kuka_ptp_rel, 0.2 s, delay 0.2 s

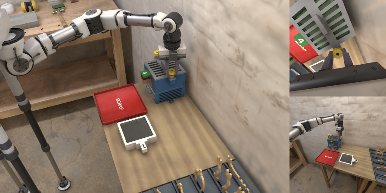R joints -31 98 86 69 -96 -97 -123, 866 -37 185, 0 0 -100, 100 -9 0, 29. Torso joints 688. Base. Camera 653 -978 865, 7 76 -65, 99 -14 -6

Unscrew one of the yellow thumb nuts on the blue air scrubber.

PTP_REL {A1 0.05, A2 0.00, A3 0.02, A4 -0.13, A5 -0.07, A6 -0.05, A7 -12.25}
GRIP(18.9)
